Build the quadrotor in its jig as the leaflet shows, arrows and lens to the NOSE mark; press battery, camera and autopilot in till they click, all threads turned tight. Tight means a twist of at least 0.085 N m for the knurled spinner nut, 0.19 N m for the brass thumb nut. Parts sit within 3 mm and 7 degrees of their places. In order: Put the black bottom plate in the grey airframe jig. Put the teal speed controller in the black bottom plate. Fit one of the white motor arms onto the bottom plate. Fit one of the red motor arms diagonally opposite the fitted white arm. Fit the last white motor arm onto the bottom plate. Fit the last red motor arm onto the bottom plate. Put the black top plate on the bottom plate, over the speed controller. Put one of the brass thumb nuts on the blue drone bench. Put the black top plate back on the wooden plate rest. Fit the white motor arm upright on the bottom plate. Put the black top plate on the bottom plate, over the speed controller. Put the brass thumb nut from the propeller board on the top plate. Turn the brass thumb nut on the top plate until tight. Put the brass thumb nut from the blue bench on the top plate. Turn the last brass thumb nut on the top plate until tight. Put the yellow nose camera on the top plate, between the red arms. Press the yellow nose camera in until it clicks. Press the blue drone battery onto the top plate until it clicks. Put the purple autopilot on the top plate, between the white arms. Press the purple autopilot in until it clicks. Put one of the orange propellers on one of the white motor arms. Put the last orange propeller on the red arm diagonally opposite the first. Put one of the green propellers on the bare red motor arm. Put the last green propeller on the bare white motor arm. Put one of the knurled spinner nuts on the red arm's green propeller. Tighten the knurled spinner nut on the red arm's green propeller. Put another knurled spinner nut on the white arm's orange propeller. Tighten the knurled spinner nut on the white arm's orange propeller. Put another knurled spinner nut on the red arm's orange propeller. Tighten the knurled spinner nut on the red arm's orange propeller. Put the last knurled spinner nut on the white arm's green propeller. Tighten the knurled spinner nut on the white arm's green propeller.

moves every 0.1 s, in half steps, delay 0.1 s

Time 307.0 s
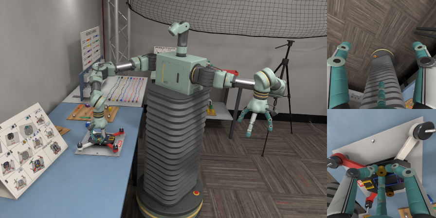C524 R421685548500600501453500588018t500483646i515509646m486509647e410603614 L615625494500600500447500415142t500582647i571459647m429459647e656591546

R500498502500668500500
R500498502500668500500
R500498502500668500500
R500498502500668500500
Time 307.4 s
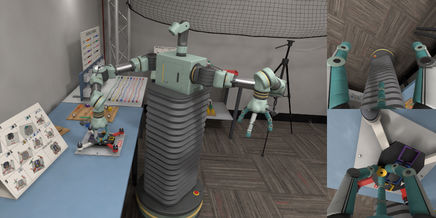C524 R421685548500600500540499592018t500483646i515509646m486509647e410608616 L615625494500600500447500415142t500582647i571459647m429459647e656591546

R500498502500668500500
R500498502500668500500
R500498504500668500500
R500498504500668500500
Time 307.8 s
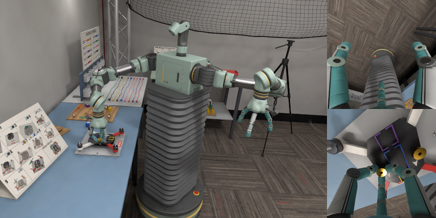C524 R421685548501600500597499526018t500483646i515509646m486509647e411614617 L615625494500600500447500415142t500582647i571459647m429459647e656591546

R500498504500668500500
R500498504500668500500
R500498504500668500500t500510496i488494494m512491493
R500498504500668500500t500504499i495497498m505496498
